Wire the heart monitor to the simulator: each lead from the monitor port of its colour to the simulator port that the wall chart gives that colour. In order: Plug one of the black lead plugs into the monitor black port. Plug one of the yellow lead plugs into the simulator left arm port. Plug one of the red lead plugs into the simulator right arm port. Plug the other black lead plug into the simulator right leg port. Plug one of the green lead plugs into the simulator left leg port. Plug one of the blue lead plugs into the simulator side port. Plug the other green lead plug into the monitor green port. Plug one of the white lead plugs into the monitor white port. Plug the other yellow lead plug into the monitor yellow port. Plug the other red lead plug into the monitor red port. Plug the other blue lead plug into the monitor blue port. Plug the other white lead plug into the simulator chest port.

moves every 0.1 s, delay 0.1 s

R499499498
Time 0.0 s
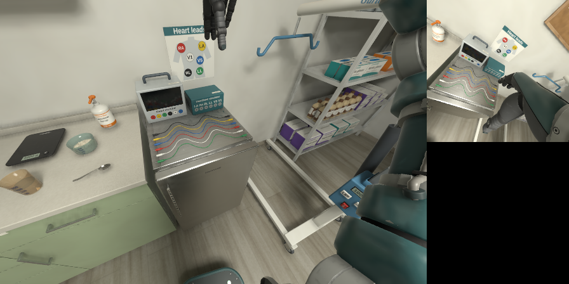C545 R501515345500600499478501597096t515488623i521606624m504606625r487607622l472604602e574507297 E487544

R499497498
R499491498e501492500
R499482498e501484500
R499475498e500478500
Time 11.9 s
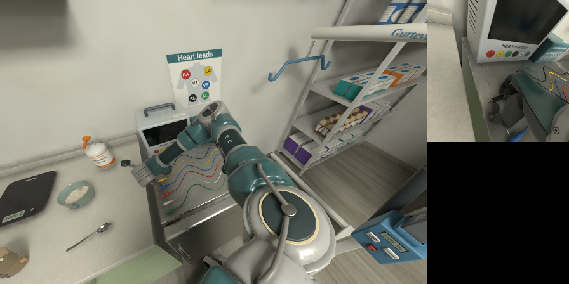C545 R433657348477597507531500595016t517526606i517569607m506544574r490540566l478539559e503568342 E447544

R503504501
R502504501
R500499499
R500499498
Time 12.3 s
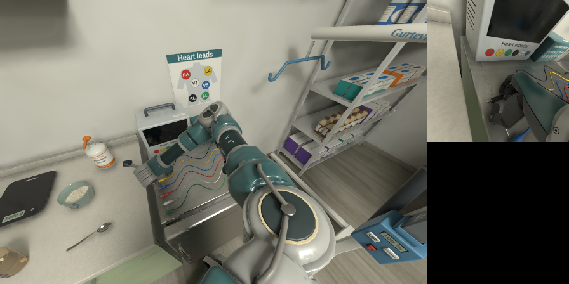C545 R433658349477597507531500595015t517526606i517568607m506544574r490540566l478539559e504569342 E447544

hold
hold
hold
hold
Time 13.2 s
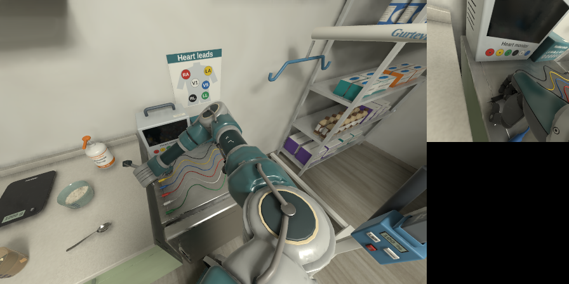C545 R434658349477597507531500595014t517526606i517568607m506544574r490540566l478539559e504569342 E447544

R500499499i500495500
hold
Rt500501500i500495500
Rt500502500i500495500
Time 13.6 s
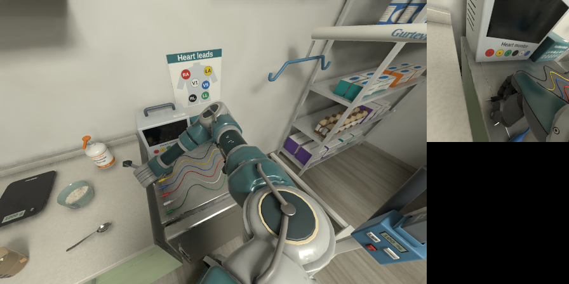C545 R433658349477597508531500595007t517531606i518562608m506544574r490540566l478539559e504569342 E447544

Rt500503500i500495500
Rt500504500i500495500
Rt500499500i500499499
Rt501507496i502493495m500500499r500500499l501500499
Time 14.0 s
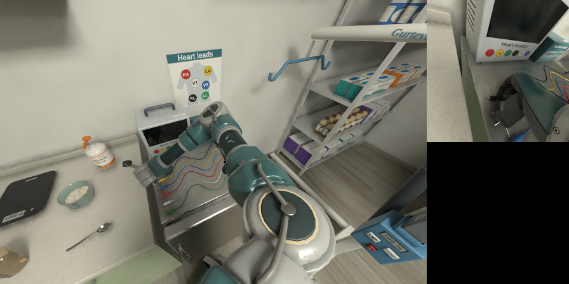C545 R433658349477597508531500595003t517533607i518558608m506544574r490540566l478539559e504569342 E447544

Rt502515491i503486490m500500497r500500497l501500497
Rt503520488i504482488
Rm500500497r500500497
Rt502519490i503482489m500500497r500500497l501501498
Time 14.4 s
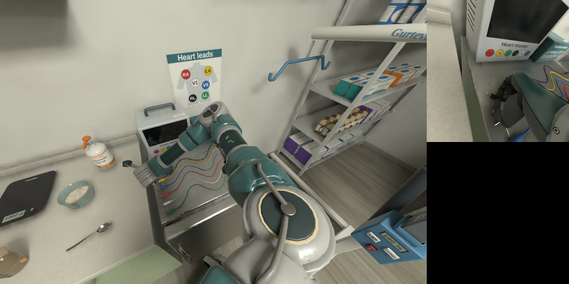C545 R433658349477597508531500595000t519536605i519556606m506544571r490540563l479539557e504569342 E447544

Rm500500497l501501498
Rt501518489i504482488m500500497r500500497l501501498
Rm500500497r500500497l500500498
R501494499
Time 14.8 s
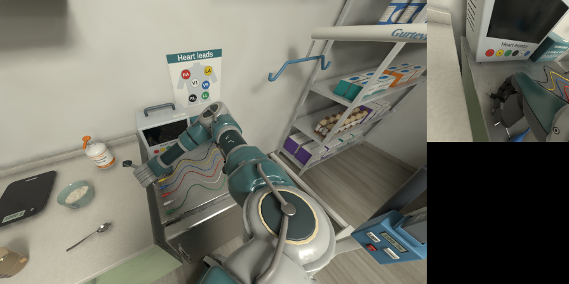C545 R433658349477597508531500595000t519536606i519555608m506544568r490540561l479540555e504569342 E447544

R501485499m500500497r500501497l500500498
R503476502500503501500
R508473507499509504500
R513475512497514506500m500501498r500501499l500501499
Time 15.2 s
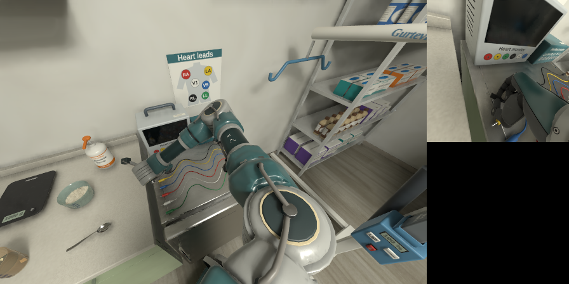C545 R434653349476597508532500595000t518536606i519556608m506544565r490541557l479540552e506567343 E447544

R515482515497516507500
R515489514497517508500
R515494513497517508500r499501499l500501499
R515497513497517507500
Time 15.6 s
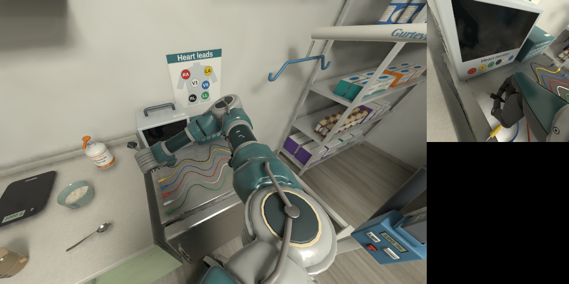C545 R439645355469594510552508585000t518536606i519556608m506545563r490541557l478541551e514564344 E447544

R515498513497517507500
R515500512497517508500
R515501512497516508500
R515502513497516507500
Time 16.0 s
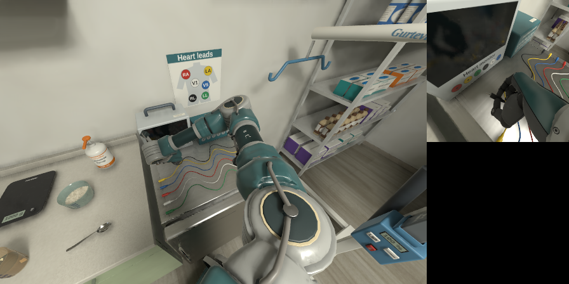C545 R445644361461591515570518569000t518536606i519556608m506545563r490542556l478542551e520564345 E447544

R514504515497517508500
R513508517497517508500
R512512518497515507500
R509511515498511505500
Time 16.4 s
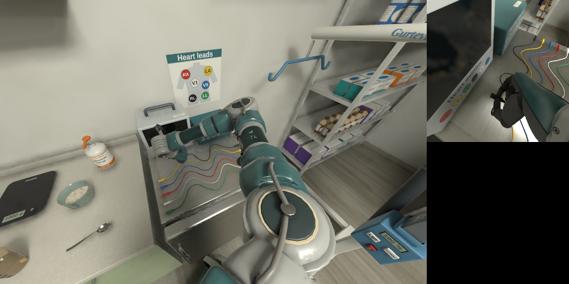C545 R451647369455587522583531547000t518536606i519556608m506545563r490542556l478542551e526567344 E447544

R505507508499506503500
hold
hold
hold
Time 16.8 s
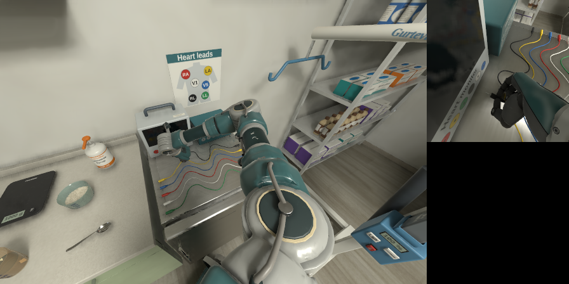C545 R453650373454585524585535540000t518536606i519556608m506545563r490542556l478542551e527567344 E447544

R495499506498500498500
R490500514497500497500e483497501
R488500516497500498500e482497501
R491500513e488501500
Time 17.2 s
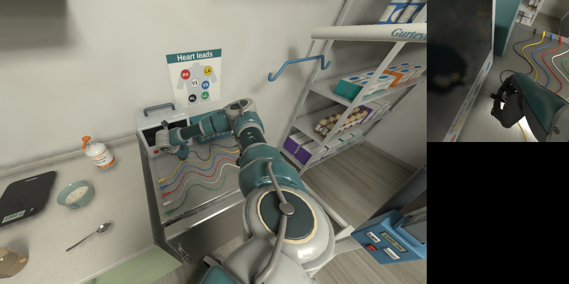C545 R450650377456587522586534539000t518536606i519556608m506545563r490542556l478542551e524567344 E447544

R495499510
R497499507
R499499503
hold
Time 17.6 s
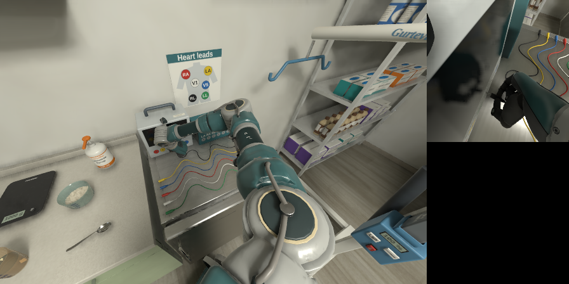C545 R448650381456587521586534539000t518536605i519556608m506545563r490542556l478542551e520567344 E447544

hold
hold
R500498500504502501500
R501496500507503503500t501517490r500501500
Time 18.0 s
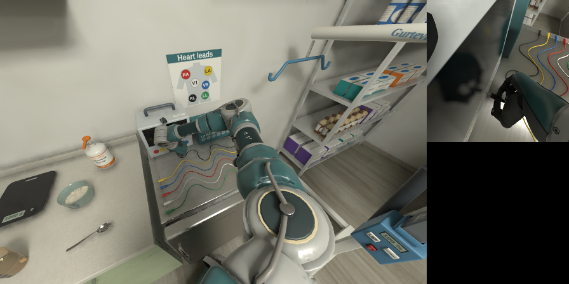C545 R448650381456587521586534539000t518536606i519556608m506545563r490542556l478542551e520567344 E447544

R501494500508504504500
R501493501508504504500t501516490i504483488
R500495502
R499497503501500500500
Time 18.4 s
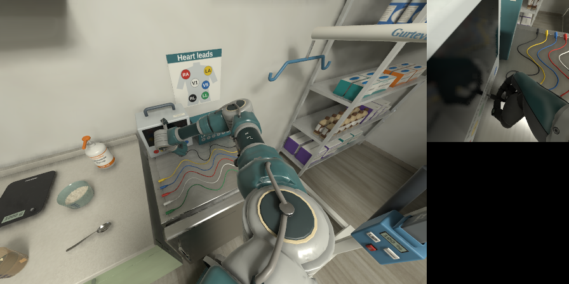C545 R448648382453582533586534538000t518536606i519556608m506545563r490543556l478542551e522567344 E447544

R497497504
R496497505500500500500
R496497506
R495497507
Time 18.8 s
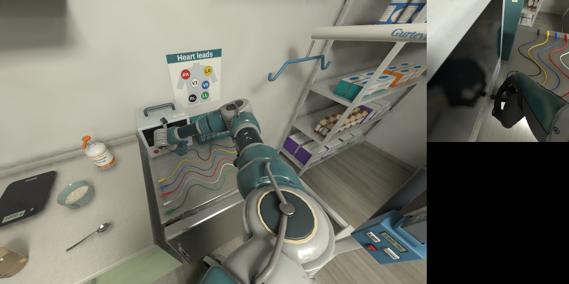C545 R448648384454583532586533538000t516536606i518556608m506545563r490543556l478542551e521567344 E447544

R496498506
hold
hold
R499498499t503512494i503486491
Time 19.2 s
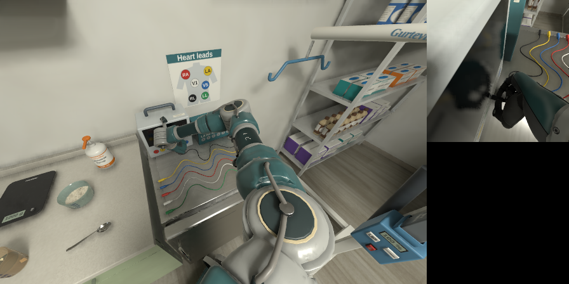C545 R447648385454583532586533538000t515536605i518556608m506545563r490543556l478542551e519568345 E447544

R500498497t501504498i501495497
R501498496t500499500i500501500
R501496496t500499500
R503486491t500498500i500502500
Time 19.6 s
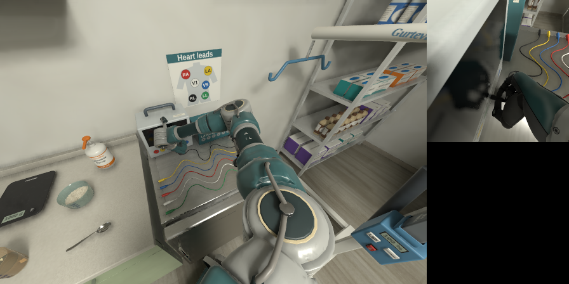C545 R447648384454583532586533538001t516535606i518558609m506545563r490543556l478542551e521567344 E447544

R508475485t500497501i500502500
R521475482t499494500i499506499m500500502r500499501l500499501
R534483483t500490501i499511499m500499506r500499502
R544492490499504498500t500489501i498513499m500498507r500498506l500499504
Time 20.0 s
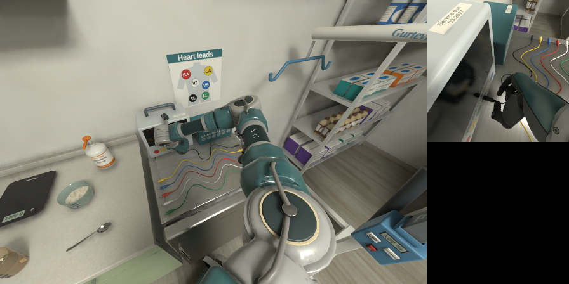C545 R455639378454583532586533538010t515529606i518564608m506544565r490542557l478541551e531563344 E447544

R548496497497507497500t501491501m500499507r500499504l501497505
R549499501496510495500t501496500m500500506r500497504l501498506
R549500503496512494500r500498503l500500503
R549501504496514493500r500499503l500501503
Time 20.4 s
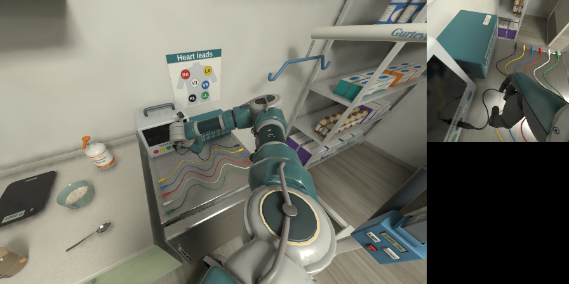C545 R476639378463587534592529525023t516521607i516573608m506543573r490539562l478539557e544562342 E447544

R548501505495516493500m500500501l501500502
R547501505495516492500r500500502l501500502
R545501505495516492500r500501502
R545501505495516492500
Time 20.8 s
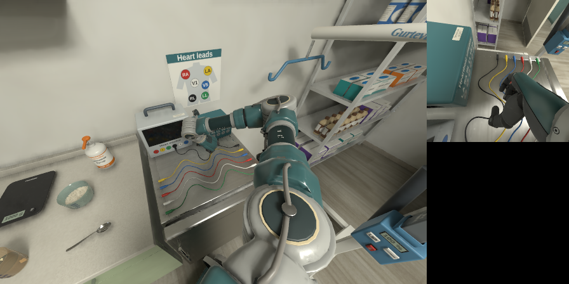C545 R494639380478591534598521504023t516521607i516573608m506543574r490539565l479539559e550561340 E447544

R545502504494516493500
R546503505494516493500
R547504505495515493500
R547506505496514493500
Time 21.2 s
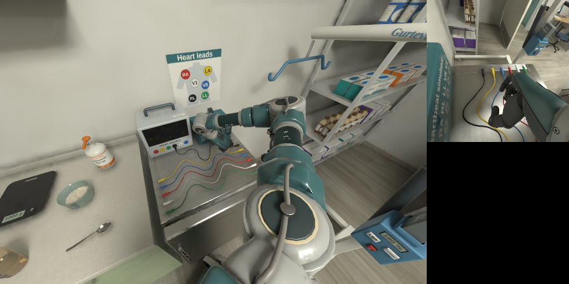C545 R513641383495596529597511480023t516521607i516573608m506543574r490540566l479540560e555561338 E447544

R547509505496513493500
R543511505497511494500
R536511504497508496500
R521506501
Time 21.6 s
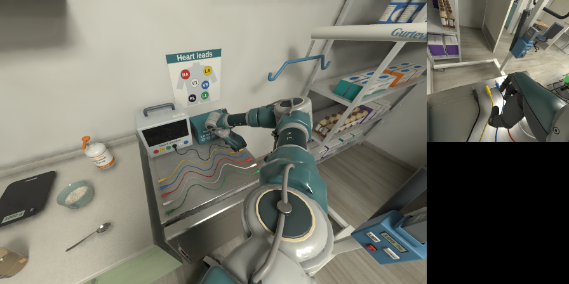C545 R532645385508597524593501463023t516521607i516573608m506543574r490540566l479540560e559561336 E447544

R507501499
R500499498
hold
R501501499500501500500t500503500i500497500
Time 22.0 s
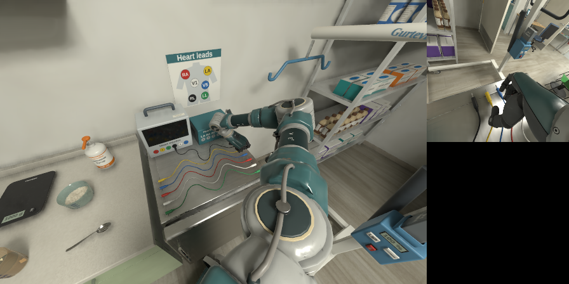C545 R536646385510597523592500462023t516521607i516573608m506543574r490540566l479540560e560561336 E447544

R507508502500503500500t500503499i500498499
R512517505501504500500t500508498i501492498m500500498r500500498l500500498e491502505
R513523506501504500500t500503500i500497500m500500501r500500501l500499500
R510523505t501504499i501494499m500500499r500500499l500500499
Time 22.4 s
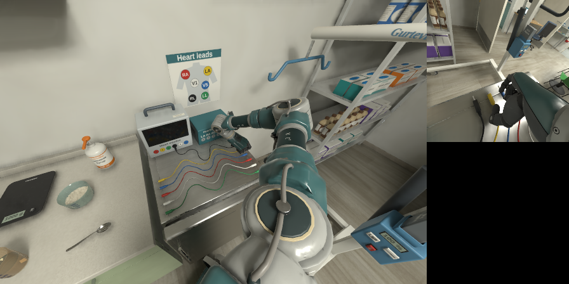C545 R539651387511597523591500458015t516526606i517568607m506543573r490540565l479540559e559562336 E447544

R506519501500501500500t501497501i500501501m500500501r500500501l500500501
R502513499t500499500i500498500
R500506498t500498501i500502501
hold
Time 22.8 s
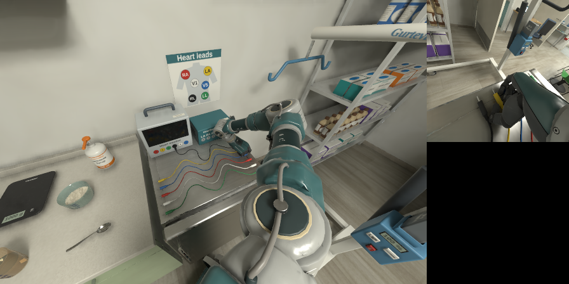C545 R541658388511597523590500456014t517526606i517567607m506543574r490540566l478539559e555564338 E447544

hold
hold
Rm500501501
Rt499499501i499501501
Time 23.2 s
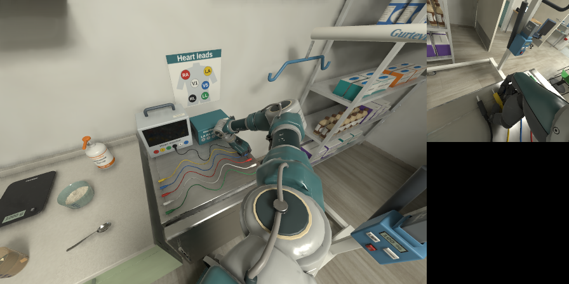C545 R542658388511597522590500456015t518526606i518568607m506543574r490540566l478539559e555564338 E447544

hold
Ri499502500
Rt500504501i500496501
R500501498499500501500
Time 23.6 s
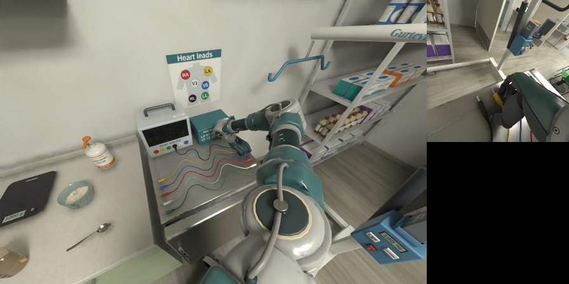C545 R541658388511597522590500456015t517526606i517568607m506544574r490540566l478539559e555564338 E447544

Rt500504500i500498500
Rt500503500i500501500
hold
Rt500502500
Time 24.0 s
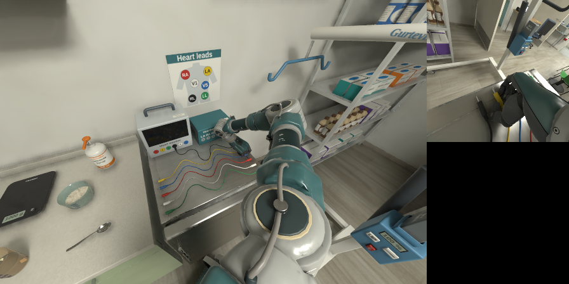C545 R541658388510597521590500456010t518530606i517567607m506544575r490540566l478539559e555564338 E447544

Rt500502500
hold
Rt500502500
hold
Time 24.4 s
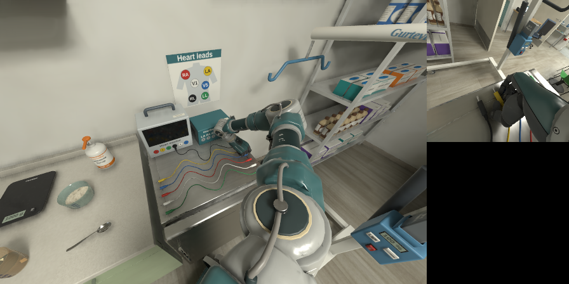C545 R541658388511597521590500456009t518532606i517567607m506544575r490540566l478539559e555564338 E447544

hold
Rt500502500
hold
R500494498
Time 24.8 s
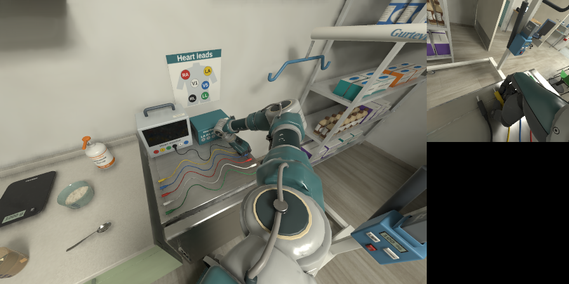C545 R541658388511597521590500456007t518533606i517567607m506544575r490540566l478539559e555564338 E447544

R500484498t500501499i501495499m500499499
R492474497501497502500t501509495i502487494m500500497r500500497l501500498
R481468494500492504500t502516490i504481489m500500497
R474472492500488505500t499498502i499500502m500500501r500500501l500500501
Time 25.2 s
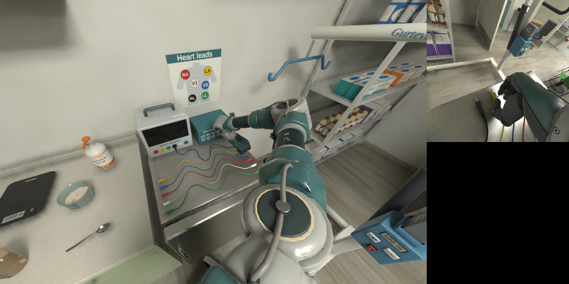C545 R539651387508597522591502459000t519539603i519559604m506544573r490540565l479539559e558562336 E447544

R473481491500485506500t498494505i498501506l500500502
R474489491500483506500t498494505i497501506
R476493492500483506500t499500502
R477496492499483507500t500504500i501495500
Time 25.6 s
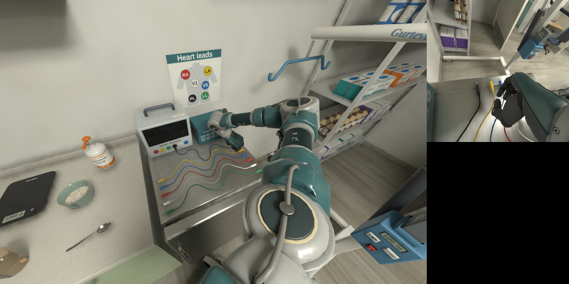C545 R527644384495598522598509480000t517536606i518557608m506543574r490540566l479539560e563560334 E447544

R477497492499483507500t500505500i501495500
R478498491500483507500t500505500
R478499491500483507500t500501499i500498499
R478500492499483507500t501508495i501491494m500500497r500500497l500500498
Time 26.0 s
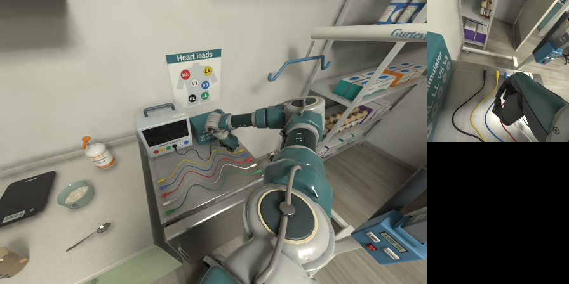C545 R517643381481596518598519504000t517541607i519553609m506544575r490540566l479539560e565559333 E447544

R477501493499483506500t501503497i501495497l501500497
R475503493500483507500t500502499i499497499m500500497r500500497
R473506493500483507500i497499499m500500497r500500497l501500497
R473509495500484506500t500501500m500500497
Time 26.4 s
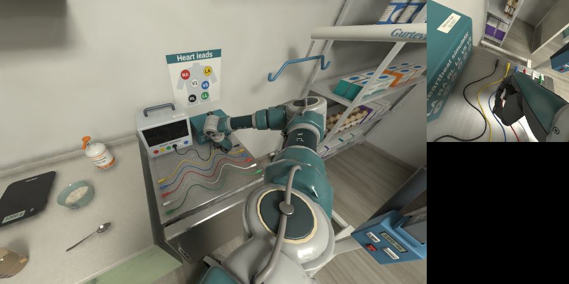C545 R505645378466594509591530530000t517541606i519552608m506544571r490540563l479539557e566559333 E447544

R473512497500486506500t501501499m500500497r500501498
R481510498500491504500l500501499
R492504498500496502500r500501499
hold
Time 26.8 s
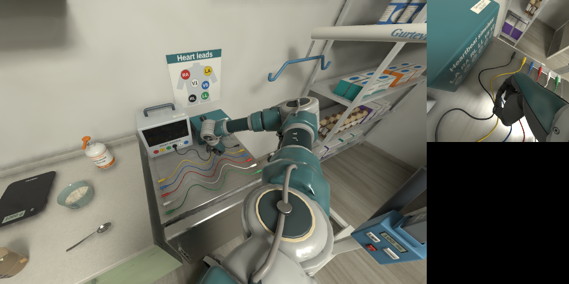C545 R497649378460592504584534542000t517540606i519552608m506544568r490541561l479540555e563560334 E447544

R501499498500500500500
Ri500499499
R508497500500504498500t500498500i500502500m500500501r500500501l500500501
R519493502500509496500t500489501i499512501m500500502r500500502l500499502
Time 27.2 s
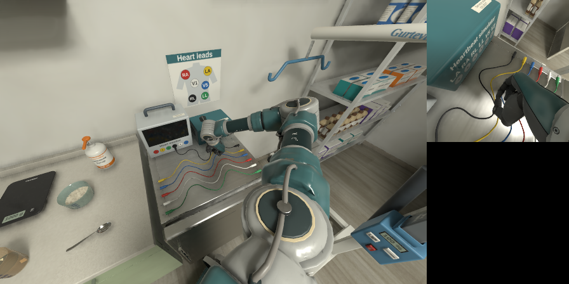C545 R498648378461592504585534541000t517540606i519552607m506544568r490541561l479540555e563560334 E447544

R526491503501514495500t499482501i498520500m500499504r500499505l500498503
R526492502501516494500t499483501i497520500m500499504l500498503
R524493502501517494500t499488501m500500504r500500502
R521493502500517493500t500495500i499505500r500500501l500500502
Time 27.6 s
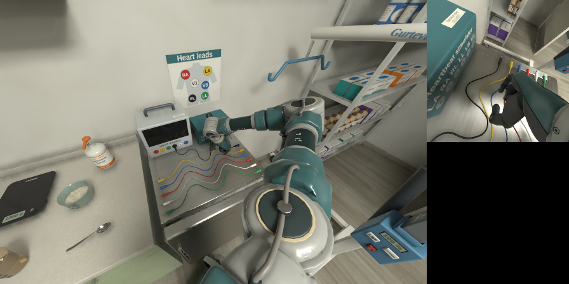C545 R508646379469594511593527525019t516523607i517572608m506543572r490540565l478538558e565559333 E447544

R521493502500517493500i500501500
R520494502501517493500i500499500
R520495502501517493500
R519495502501517493500
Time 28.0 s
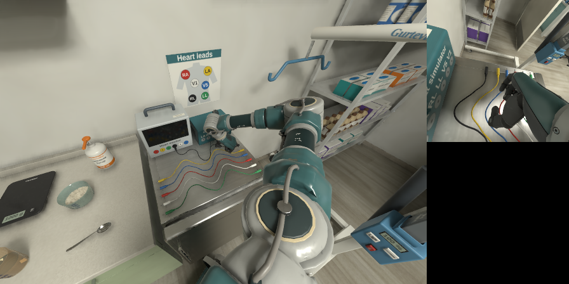C545 R517643381482597518598518501024t517520607i516574608m506543574r491540566l478539560e565559333 E447544

R520496502500517494500
R521496502500516494500
R522498502501516493500
R523501502501517493500
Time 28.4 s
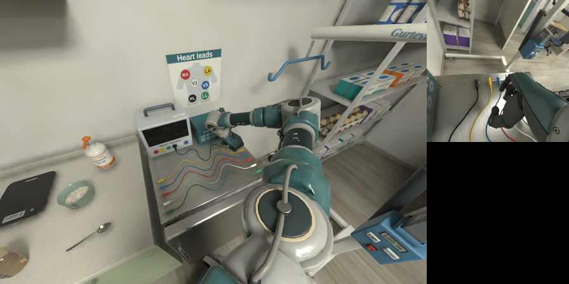C545 R526642383496598521597509477023t517520607i516574608m506543574r491540566l478539560e563560334 E447544

R524507502500516493500
R525513503500515494500e491502505
R518511502501510496500e492501505
hold
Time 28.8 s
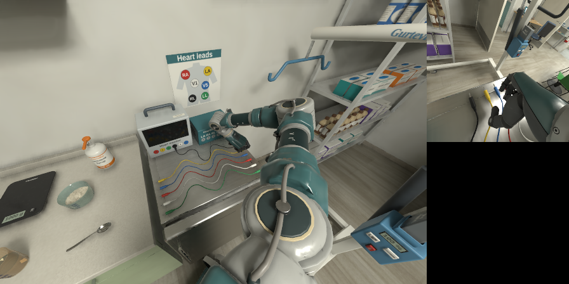C545 R537646384511597521589500455023t517520607i516574608m506543574r491540566l478539560e560561336 E447544

R501500498
R501499498500500500500
Rt500502500i500499500
R507509502500501500500t501505500i501495500
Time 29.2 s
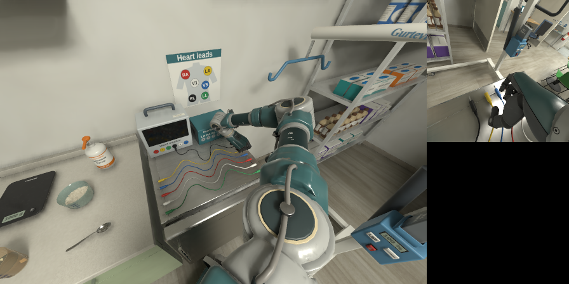C545 R537646384511597521589500455023t517520607i516573608m506543574r491540566l478539560e560561336 E447544

R515521506
R516527506500501500500t500504500i500495500
R509525503i500495500
R502516500t500502500i501495500
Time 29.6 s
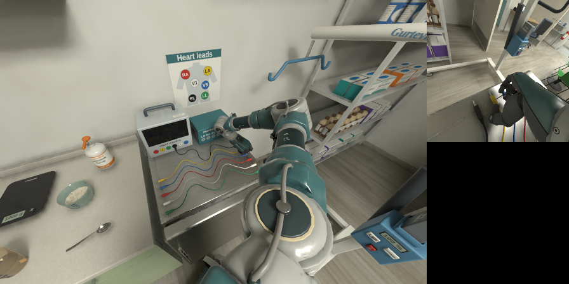C545 R542656387511597521589500454015t517525607i517567608m506543574r491540566l478539560e557563337 E447544

Rt500502500i500495500
Rt501503500i501495500
R500499498t500503500i500495500
Rt500504500i500495500
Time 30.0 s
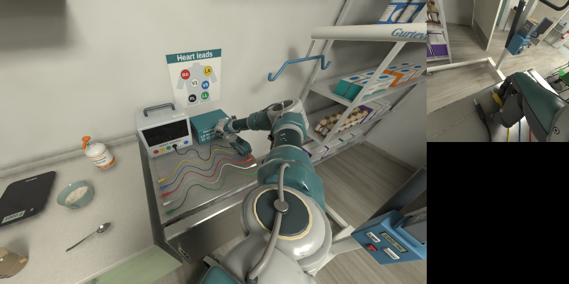C545 R543657387511597521589500454010t517528607i518562608m506543574r491540566l478539560e556564337 E447544

Rt500504500i501495500
Rt500504500i501495500
Rt500504500i501495500
Rt501504497i501495497m500500499l501501499
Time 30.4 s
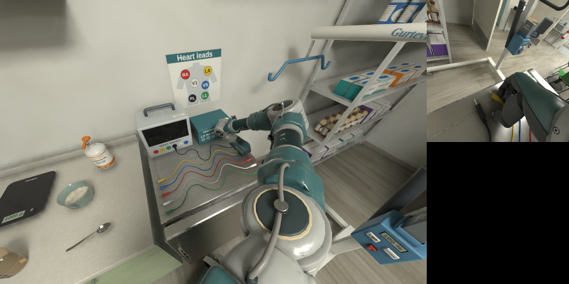C545 R543658387511597521589500454003t517532607i519557609m506543574r491540566l478539560e556564337 E447544

Rt502512493i502489492m500500497r500500498l501501498
Rt503519488i504483486r500500497l501500497
Rm500500497l501500497
Rt502519489i504481487m500500497r500500497
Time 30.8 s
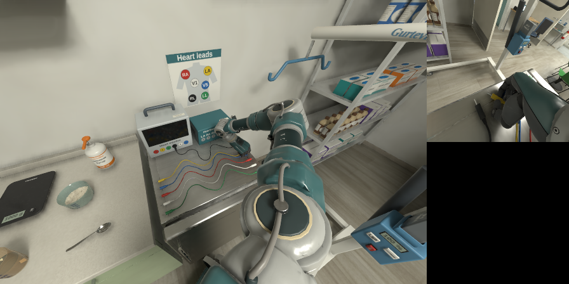C545 R543658387511597521589500454000t518535605i519555607m507543571r491540563l479539557e556564337 E447544

Rm500500497r500500497l500500498
Rm500500497l500500498
Rm500500497r499500497l500500498
R500498498
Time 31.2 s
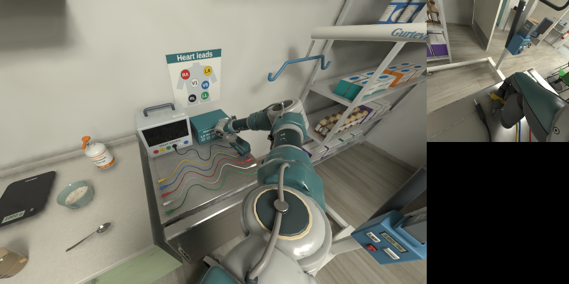C545 R543658387511597521589500454000t517535606i519555608m507544568r491540561l479539555e556564337 E447544

R500490498m500500497r500501497l500501498
R498480498
R489472496500496502500
R478469494500490504500t503518489m500501498r499501499l500501499
